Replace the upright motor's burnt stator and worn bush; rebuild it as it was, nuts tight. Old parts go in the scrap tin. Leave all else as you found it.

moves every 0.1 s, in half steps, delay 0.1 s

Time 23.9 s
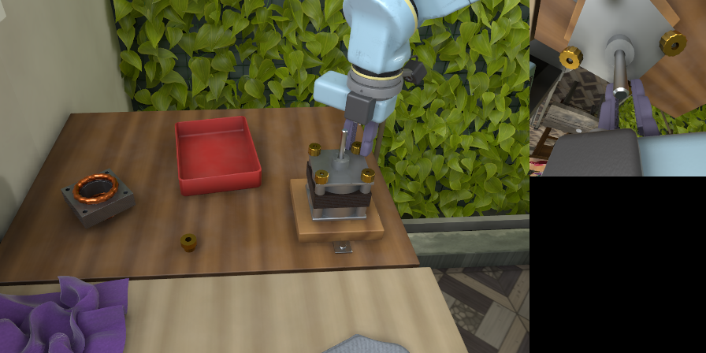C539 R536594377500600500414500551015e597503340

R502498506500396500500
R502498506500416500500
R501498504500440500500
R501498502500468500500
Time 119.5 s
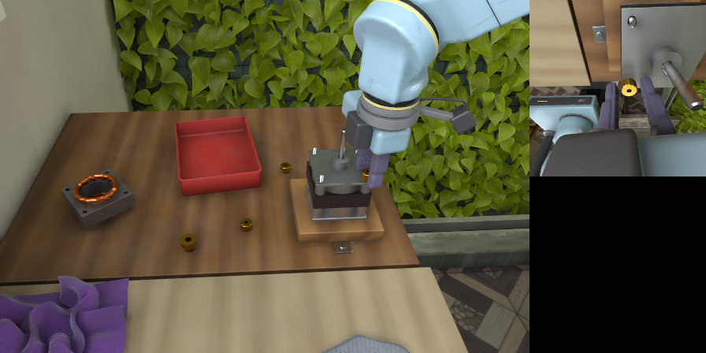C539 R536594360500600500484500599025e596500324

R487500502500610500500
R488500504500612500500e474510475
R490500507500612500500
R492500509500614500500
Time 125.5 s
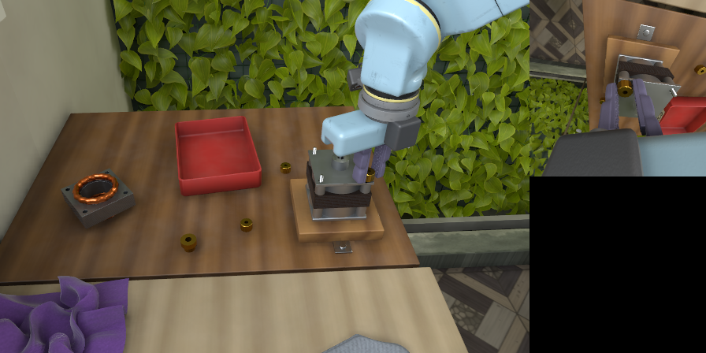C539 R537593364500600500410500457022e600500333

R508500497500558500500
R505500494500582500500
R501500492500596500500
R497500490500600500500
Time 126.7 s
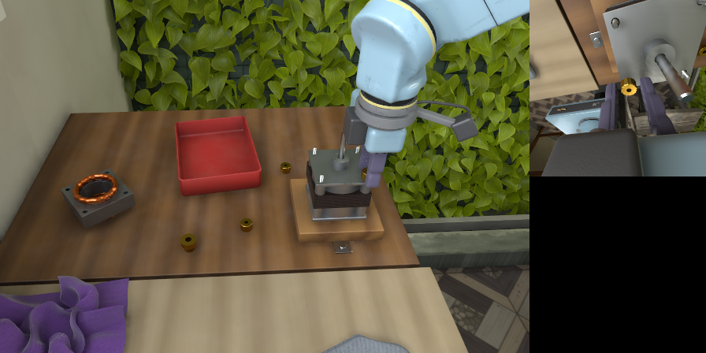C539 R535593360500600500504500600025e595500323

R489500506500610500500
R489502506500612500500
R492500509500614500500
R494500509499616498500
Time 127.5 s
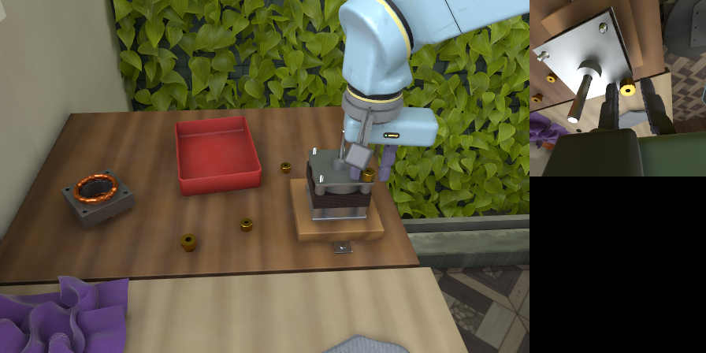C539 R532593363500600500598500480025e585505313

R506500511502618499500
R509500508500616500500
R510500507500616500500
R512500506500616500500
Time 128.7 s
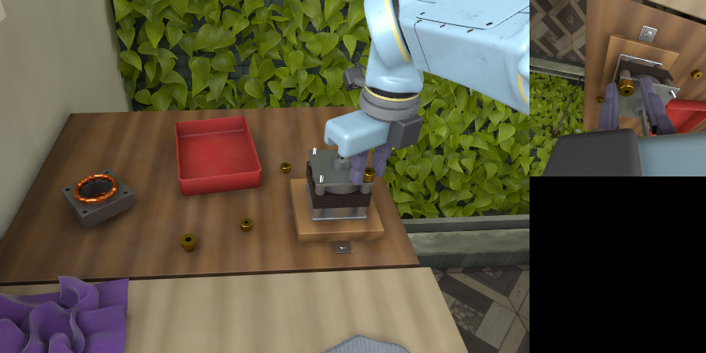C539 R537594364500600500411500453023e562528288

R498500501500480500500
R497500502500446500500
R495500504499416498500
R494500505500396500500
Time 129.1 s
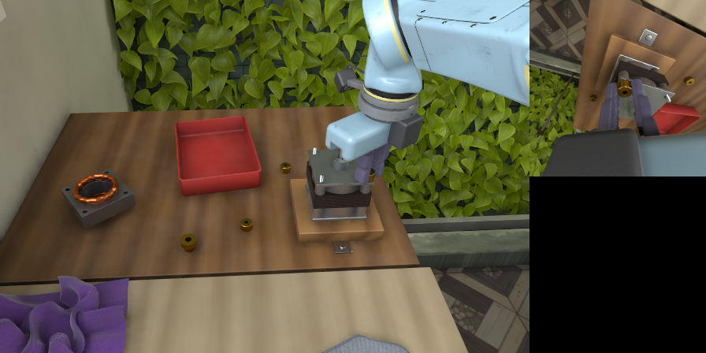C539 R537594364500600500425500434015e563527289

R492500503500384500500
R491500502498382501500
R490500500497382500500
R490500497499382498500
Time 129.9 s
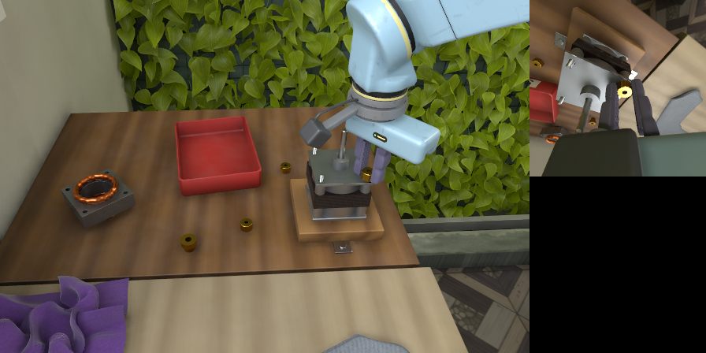C539 R534593364500600500578500437015e580508307

R497500490497382500500
R499500488498382501500
R502500489500382500500
R503500488500382500500
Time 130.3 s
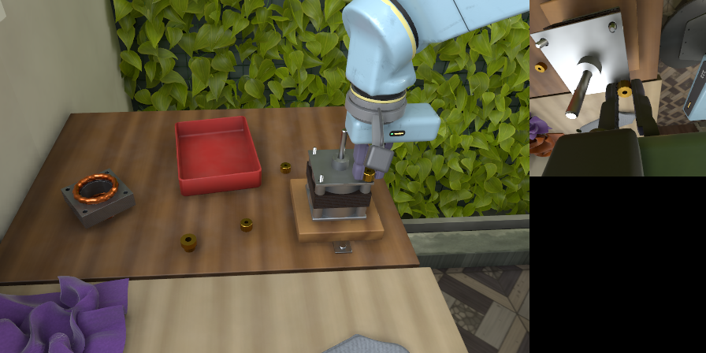C539 R533593363500600500598500521015e587504315

R504500489499386498500
R507500490499386498500
R508500491499386498500
R510500493499388498500
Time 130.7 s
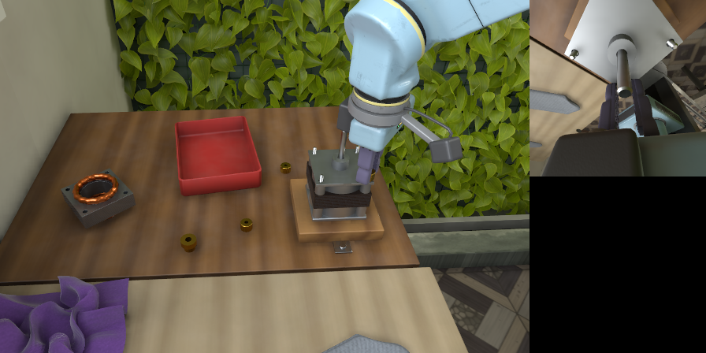C539 R534593361500600500547500588015e592502320

R509500496499390498500
R510500497497390500500
R510500500497392500500
R508500501500394500500
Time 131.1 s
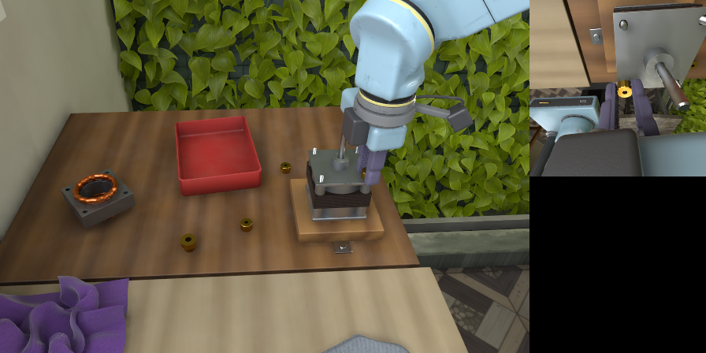C539 R536593361500600500467500594015e595500325

R508500504500394500500e511498512
R506500505500394500500
R506500505499394498500
R505500506499394498500
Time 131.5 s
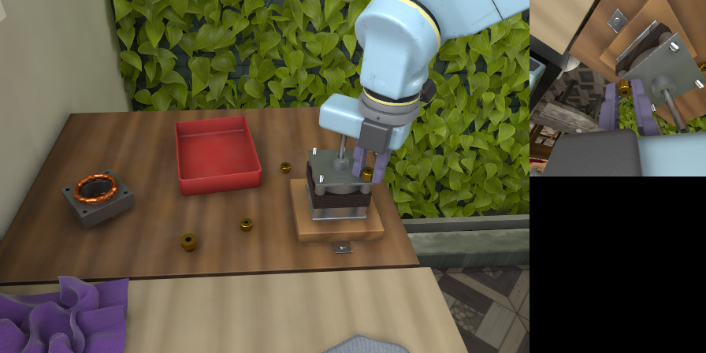C539 R537593362500600500409500542015e598500328

R502500506500394500500
R500500507498406501500
R499500506497422500500
R500500503500452500500
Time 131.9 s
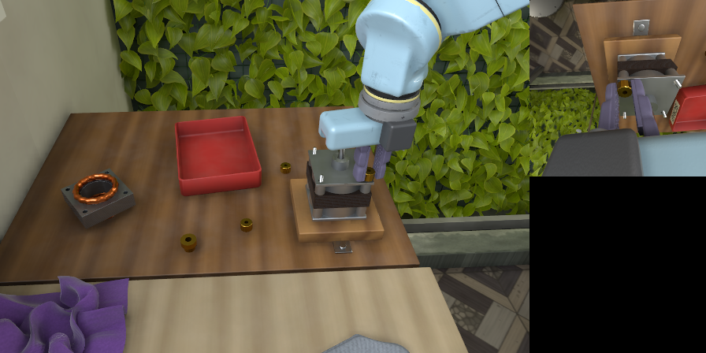C539 R537593363500600500405500470015e600500332

R500500500500482500500
R500500500
hold
R500500500500500500510
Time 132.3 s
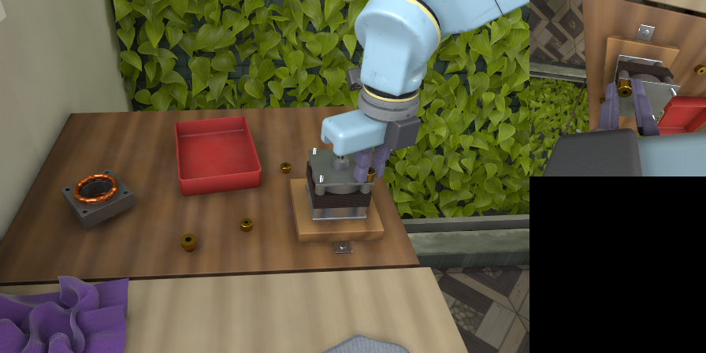C539 R537593364500600500410500456015e600500333

hold
R503500500500502500500
R504500499500524500500
R506500498500552500500
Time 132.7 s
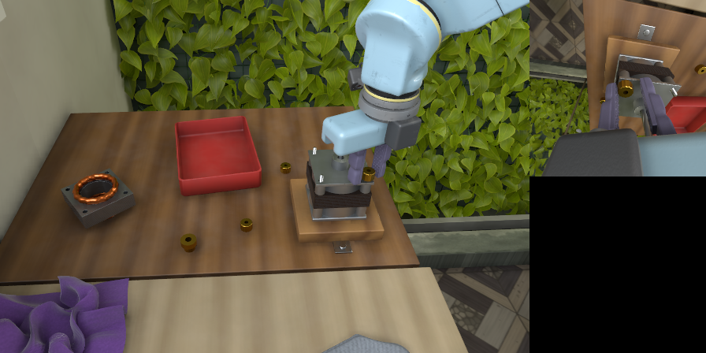C539 R537593364500600500409500459025e600500333

R505500494500576500500
R503500490500592500500
R500500490500600500500
R497500490500602500500
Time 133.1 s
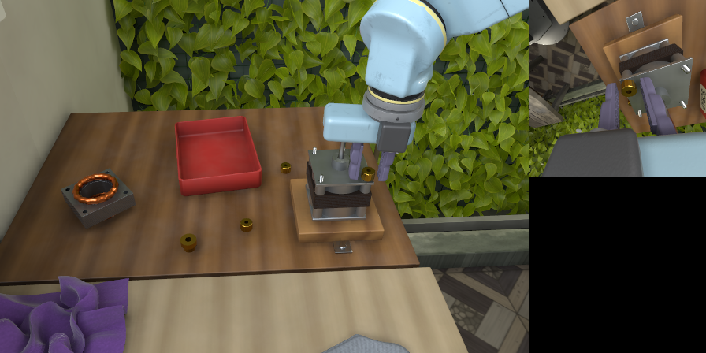C539 R538593362500600500402500518025e600499331

R494500489500604500500
R491500492502604499500
R491500494502606499500
R491500494500606500500
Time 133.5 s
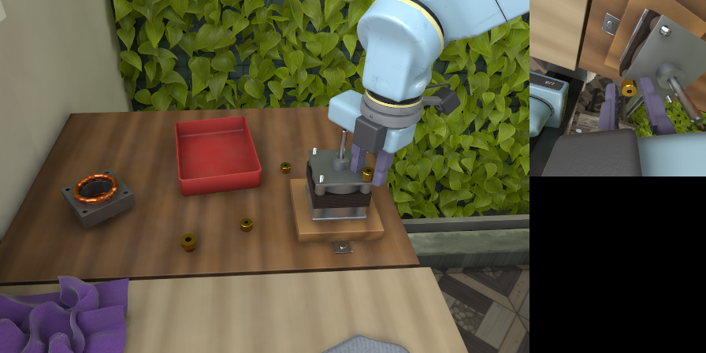C539 R537593360500600500443500582025e598499327

R490500497500606500500
R487500500500610500500e476508475
R487500502500612500500
R488500504500612500500
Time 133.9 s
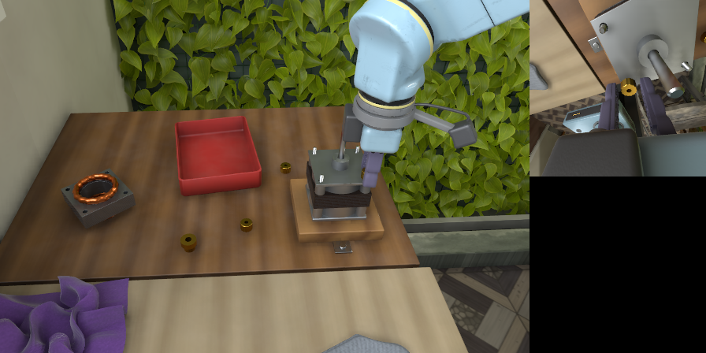C539 R535593360500600500521500598025e594501322

R490500507499610498500
R490500507500614500500
R493502510500616500500
R497502512500618500500
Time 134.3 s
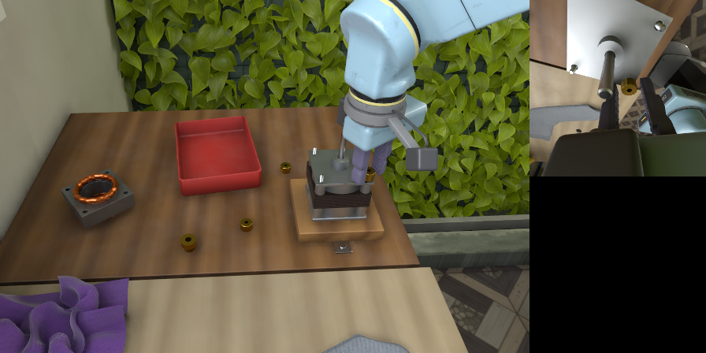C539 R532593361500600500587500549025e589503318

R500500513500616500500
R501500512500616500500
R504500512499618498500e468520467
R506500511499618498500
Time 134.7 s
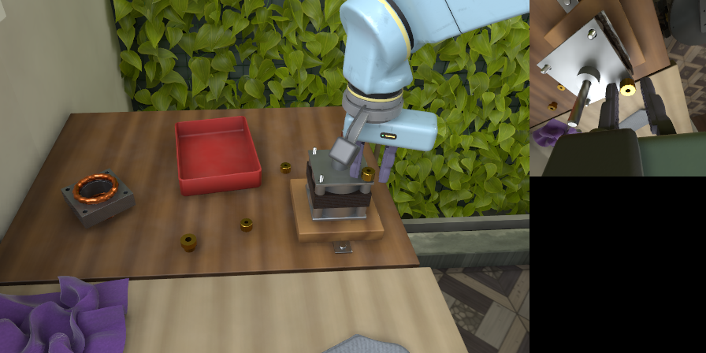C539 R532593364500600500593500463025e584505313

R508500507500616500500
R510500507500618500500
R512500506502618499500
R512502503502616499500
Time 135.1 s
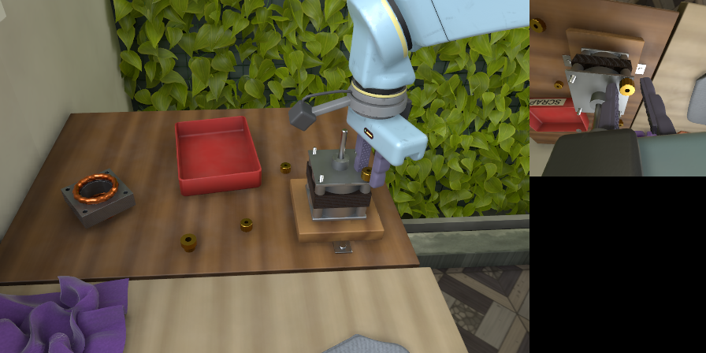C539 R534593366500600500531500405025e577510305

R513500498500618500500
R512500496500618500500
R511500494500618500500
R507502492500604500500
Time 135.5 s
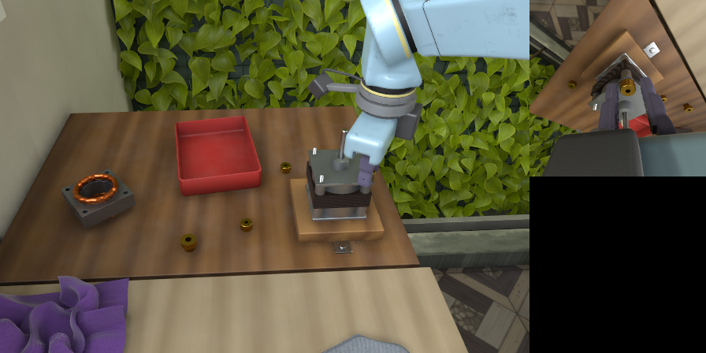C539 R537593365500600500445500416025e569518295

R501502492500584500474
R498500494500554500500
R498500497502522499500
R499500498500492500500
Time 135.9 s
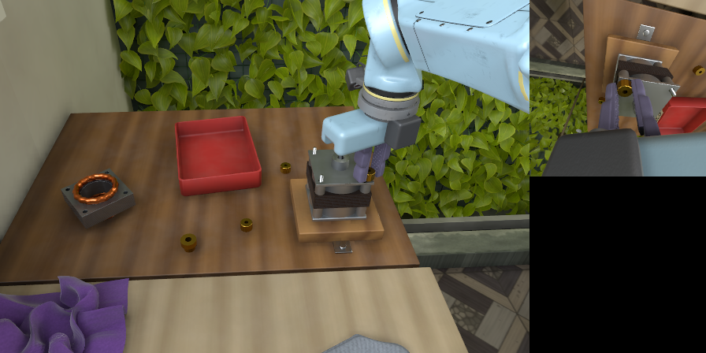C539 R537593364500600500410500456016e562528288

R498500501500464500500
R497500502500434500500
R495500504500404500500
R492500503500386500500
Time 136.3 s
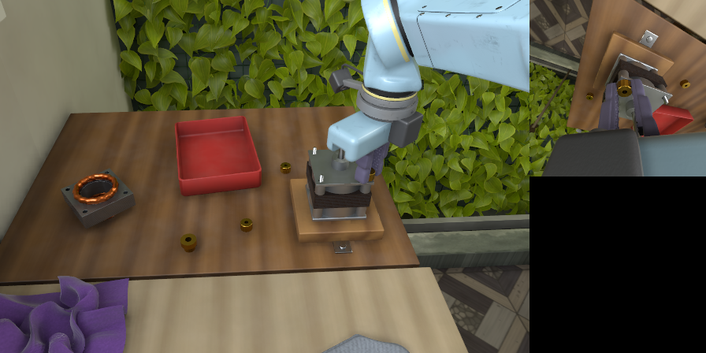C539 R537593364500600500430500428015e565524290

R491500502500380500500
R492500499497380500500
R492500499497382500500
R492500496498380501500
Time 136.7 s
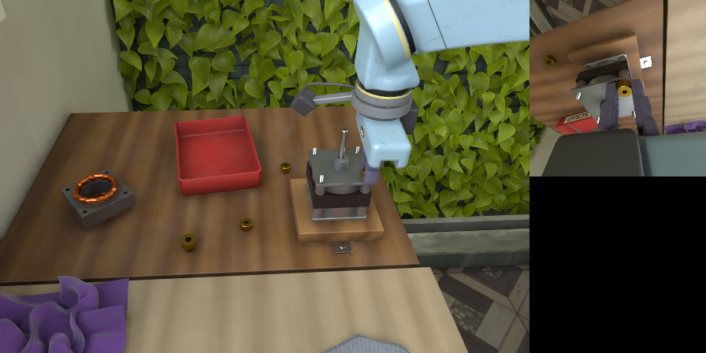C539 R535593365500600500512500401015e574513299

R492500493500382500500
R494500492500382500500
R496500491499382498500
R497500490499382498500
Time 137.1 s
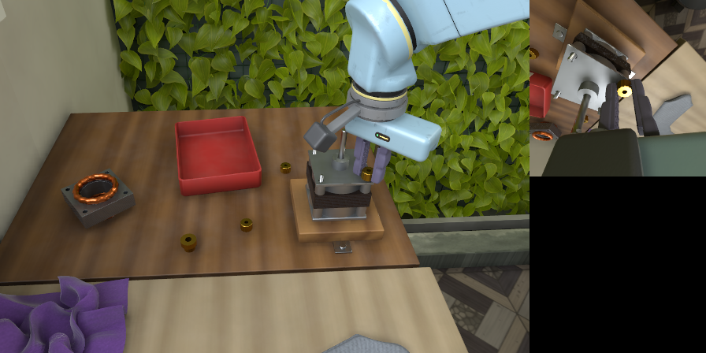C539 R534593364500600501584500446015e582507309

R497500490497380500500
R500500490497382500500
R502500489500382500500
R504500489500384500500
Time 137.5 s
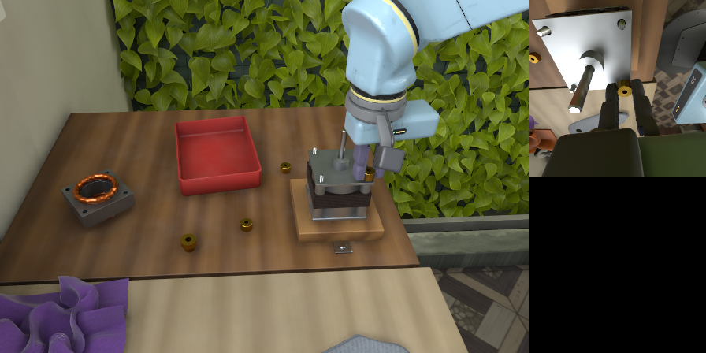C539 R533593362500600500595500532015e588503316

R506500491500386500500
R507500492500386500500
R508500494499388498500
R509500496499390498500
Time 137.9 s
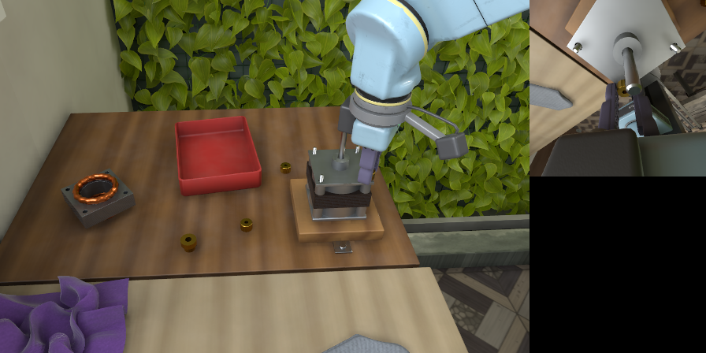C539 R534593361500600500538500593015e593501321

R508500497497390500500
R509500498497392500500
R508500501500394500500
R507500502500394500500e511496512
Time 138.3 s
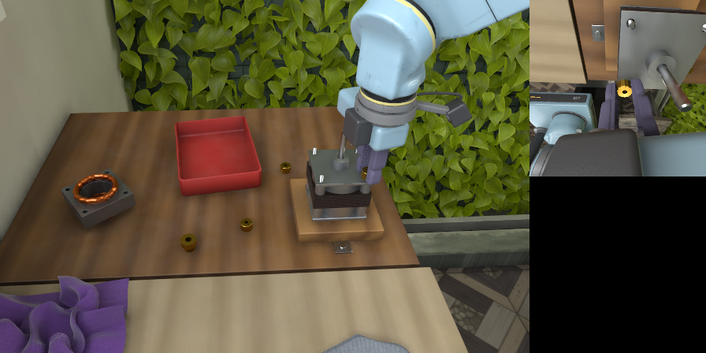C539 R536593361500600500458500591015e596500326

R505500504500392500500
R505500504498394501500
R504500505498394501500
R502498506500396500500
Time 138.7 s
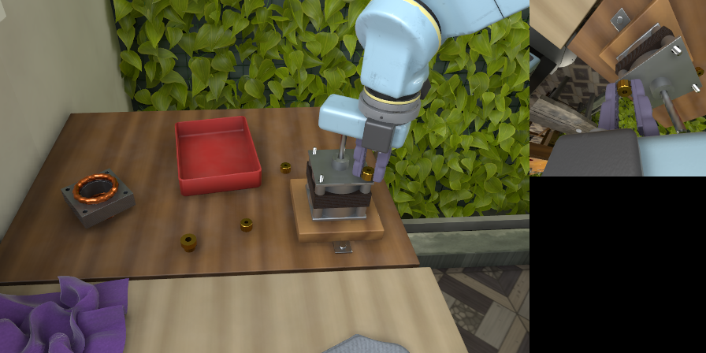C539 R537593362500600500406500534015e598500329

R499498506500396500500
R499496506500394500500
R498496504499404498500
R498496504497432500500
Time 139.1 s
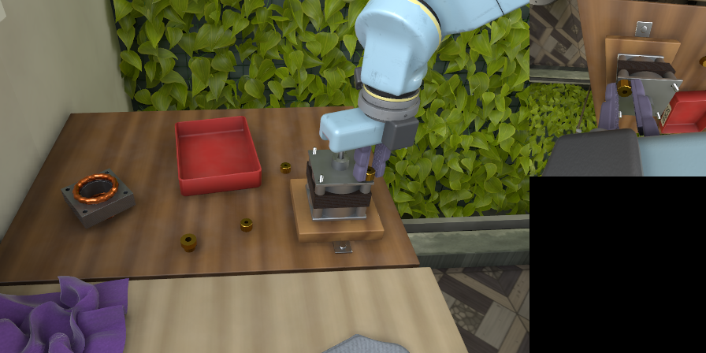C539 R537593364500600500410500457015e600500333

R498496501498454501500
R498498501500470500500e509502518
R500498500500486500500
hold
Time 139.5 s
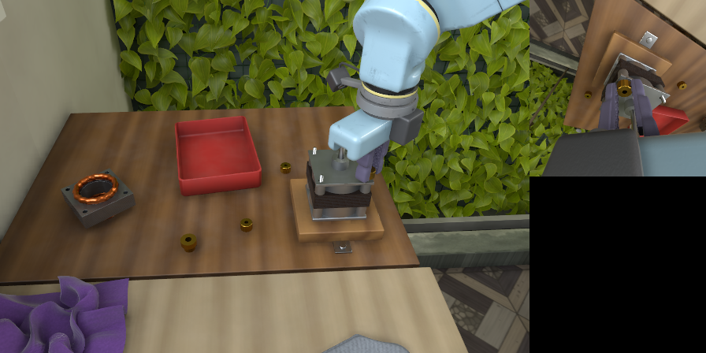C539 R537592364500600500428500431015e601500336

hold
hold
R500490500500516500500
R502480499500528500500
R500468497500522500500
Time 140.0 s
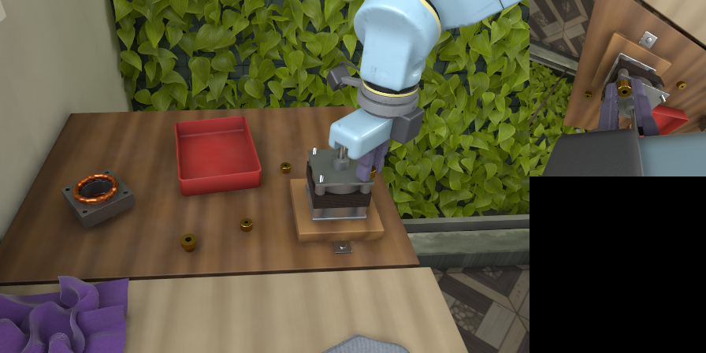C539 R537591364500600500425500434015e602500337

R493462498500512500500
R475462494500512500500
R456472485500520500500
R435500476502530499500
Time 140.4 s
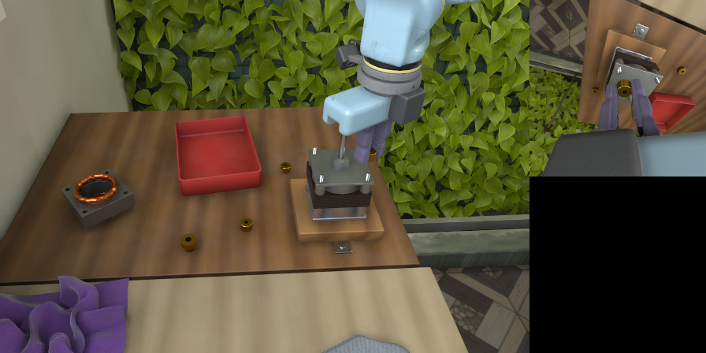C539 R535584363500600500417500445015e603499334

R420526473502536499500
R414542472500538500500
R418550471500538500500
R425562474500534500500
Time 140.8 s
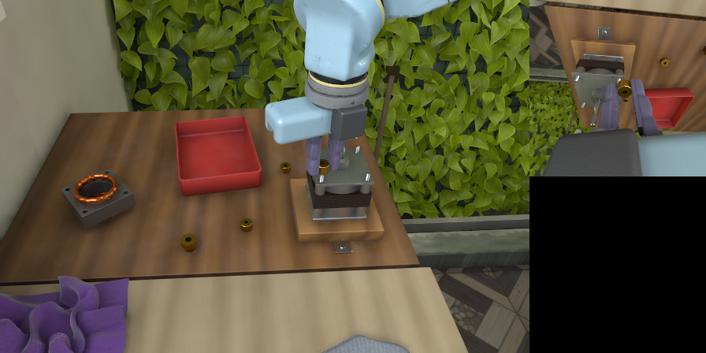C539 R519587358501600500405501468015e590505335

R436574478501528502500
R460578487501518502500
R480580493500510503500
R492570499
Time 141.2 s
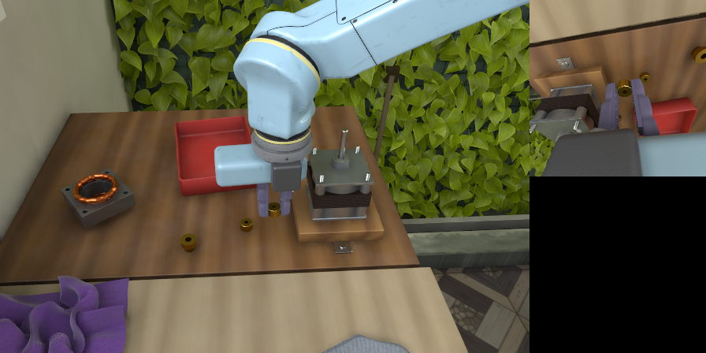C539 R505602353501600500401501488015e576514336

R497552500
R500536500500500500500
R500526500
R502514499
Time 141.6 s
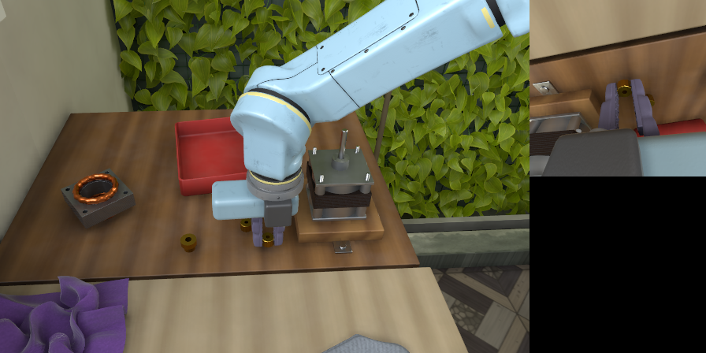C539 R504615352500600500401500490015e571519337

hold
hold
R503500500500500500510
hold
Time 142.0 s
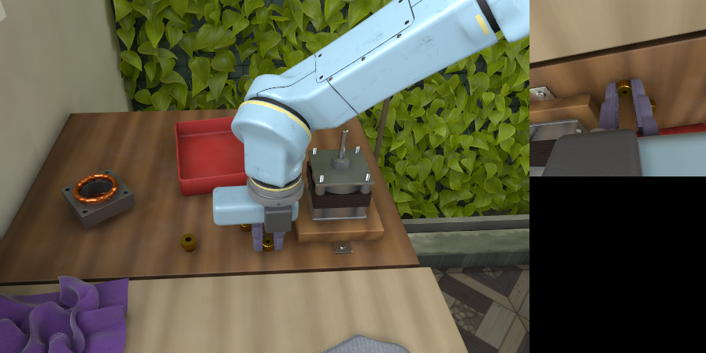C539 R504616352500600500401500490015e570520338

R504500502
R506496501
R506480501
R503462500500500500505
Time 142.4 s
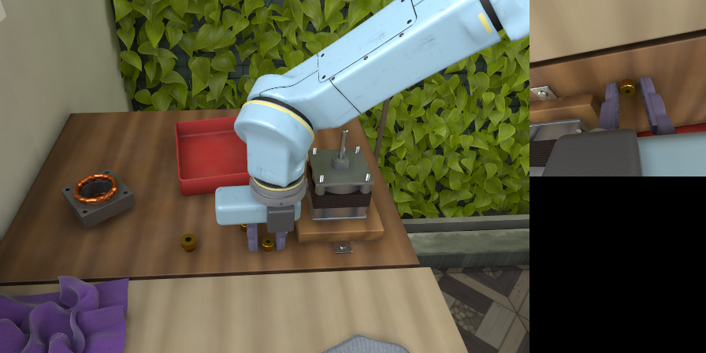C539 R505616353500600500401500490025e571519338

R500440500
R502422503500506500500
R517414510500522500500
R533416520500540500500
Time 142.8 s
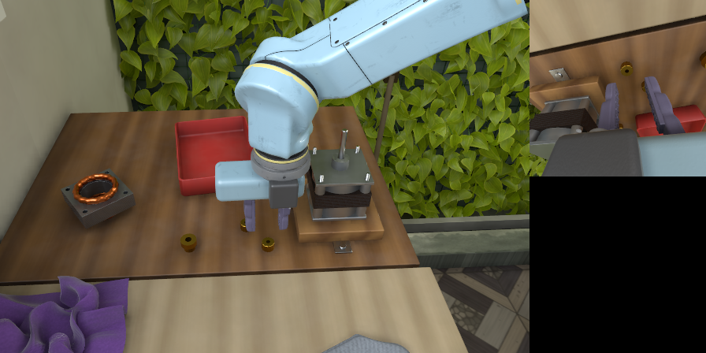C539 R506604353500600500400500492030e576514336

R550430530499564498500
R563448538499582498500
R567462540502584499500
R565474536502578499500
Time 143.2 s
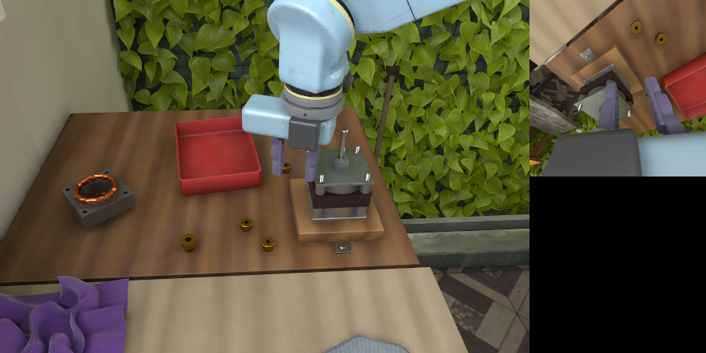C539 R516589359500600499407500536030e587506333

R553490530500566500500
R542508526500552500500
R526526515499532498500
R512540506499516498500
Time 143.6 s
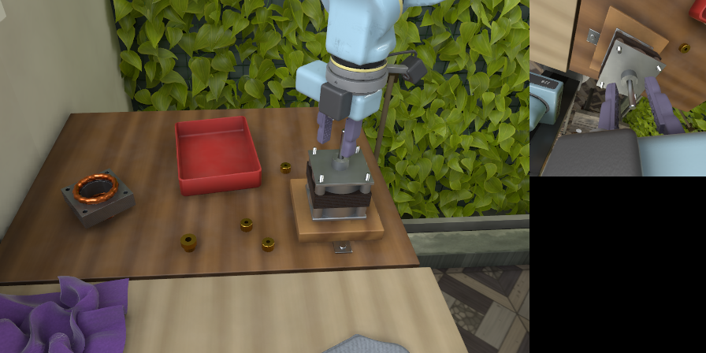C539 R528586366500600500436500577030e594502331

R502538503
R500528500
R498516501
R496506505500500500469
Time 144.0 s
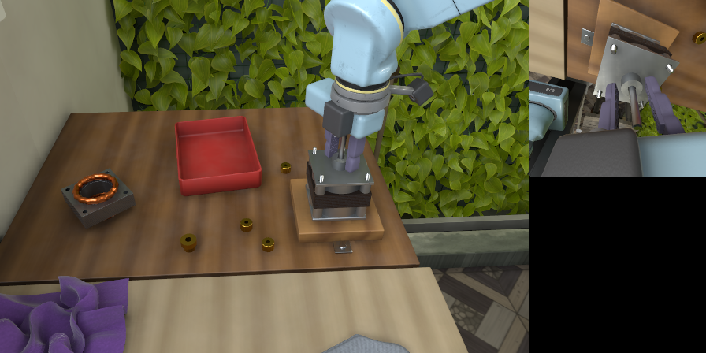C539 R529593367500600499442501581030e592503332

R496500505
hold
hold
hold
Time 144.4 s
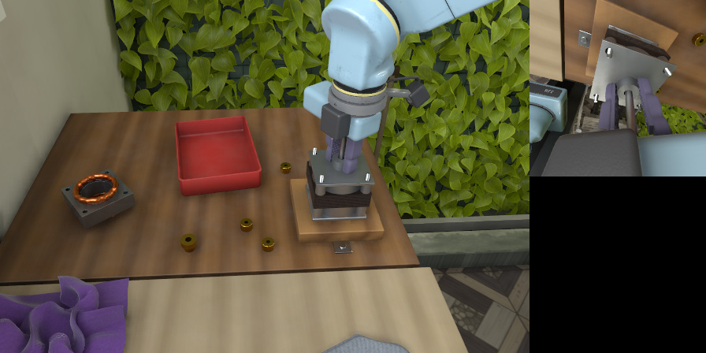C539 R529594368500600499442501581023e591504333

hold
R500496500
R500484500e499484496
R500468500e499466496
R500454500e500456497
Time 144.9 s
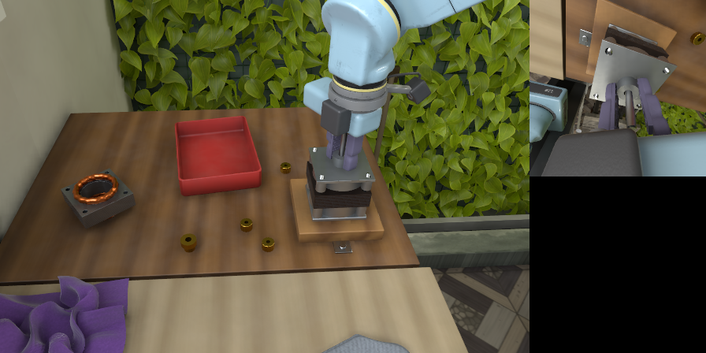C539 R529592368500600499442501581022e591503332

R500446500e506454498
R500448500e506456498
R500456500e502458499
R500460500e500458500
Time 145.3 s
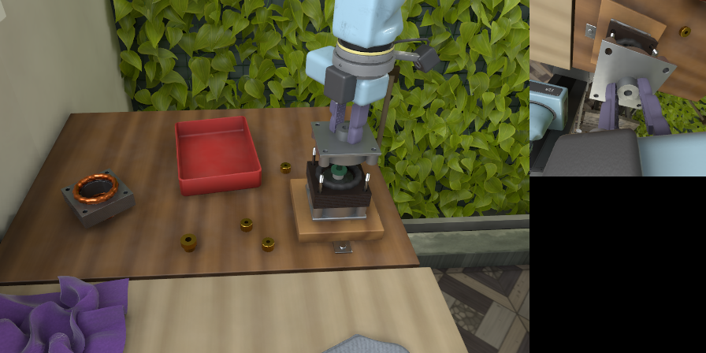C539 R529581368500600499442501581022e592493332

R500460500e500458500
R500460500e500458500
R500466500e497460500
R500478500e496468501
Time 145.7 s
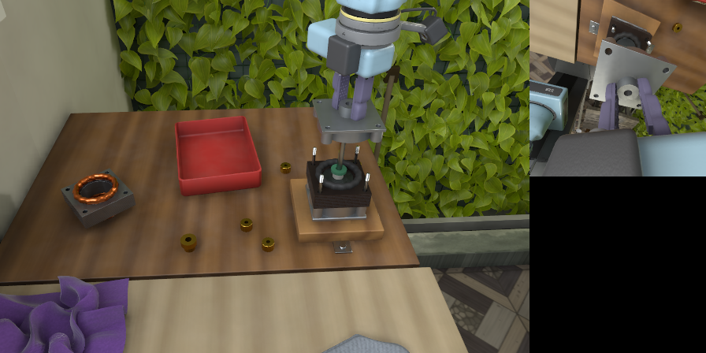C539 R529572368500600499442501581022e591484332

R500492500e498484501
hold
hold
hold
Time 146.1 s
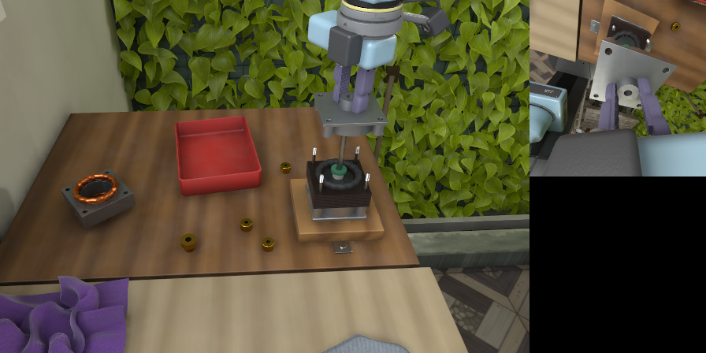C539 R529570368500600499442501581022e591480332

hold
R499486508
R497478520
R498490544
R495512566
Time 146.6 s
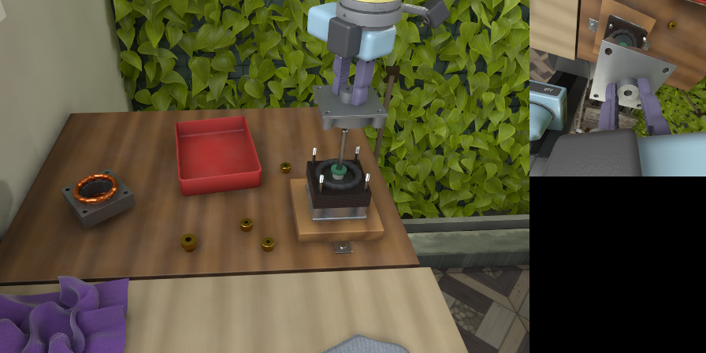C539 R529568370500600499442501581022e591480333

R494532582
R494544585
R493550588
R494550585
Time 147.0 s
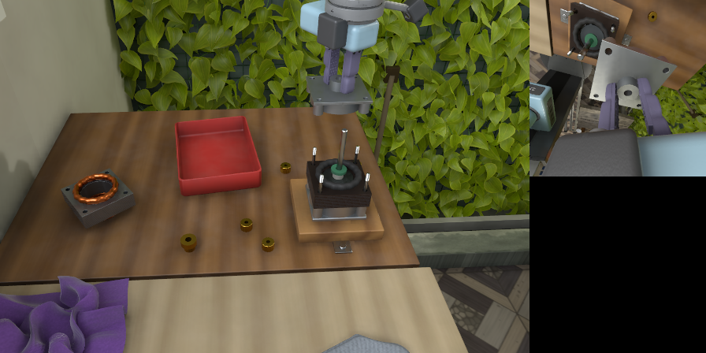C539 R527574386501600499442501581022e585486342

R494554582
R494558579
R494566572
R496574561
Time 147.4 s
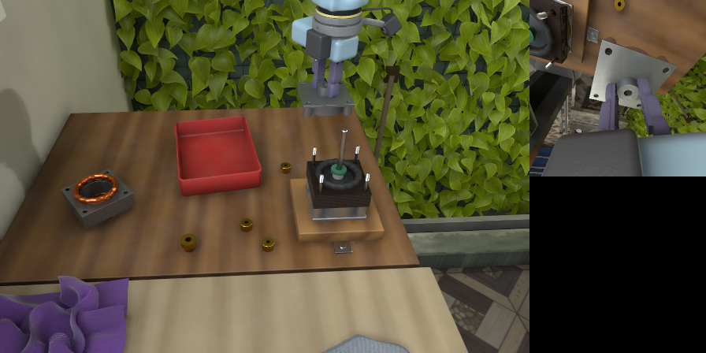C539 R526586404501600499442501581022e579497355

R497578542
R500576523
R498564507
R500550500
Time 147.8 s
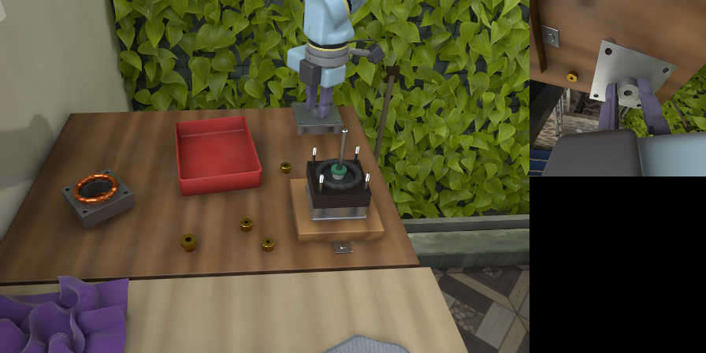C539 R525602414500600499442501581022e574508365

R502534499
R500524500
R500512500
hold
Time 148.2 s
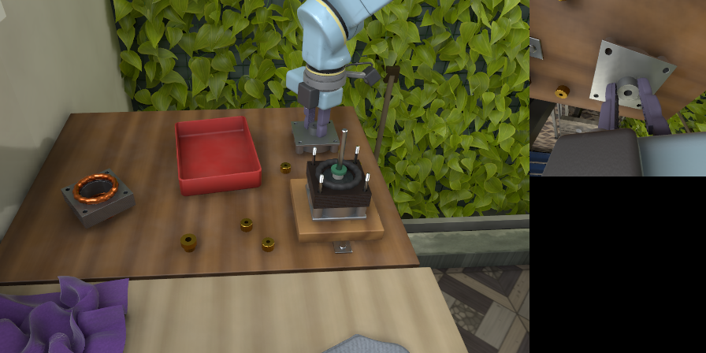C539 R525611414500600499442501581022e572513367

hold
R502500499500500500510
R502500499500500500508
R502500496
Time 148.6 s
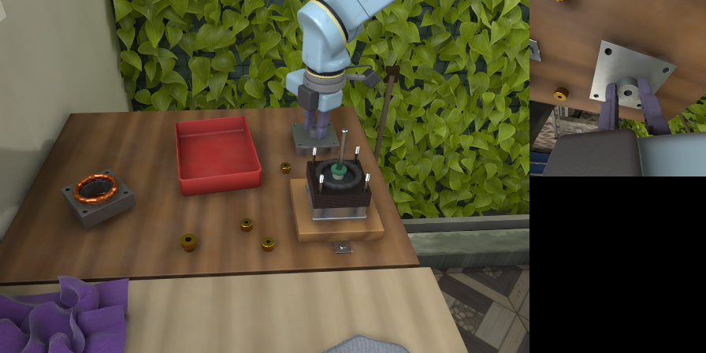C539 R525612414500600499442501581024e572513367

R502496496
R502480496
R502462496500500500487
R502440483
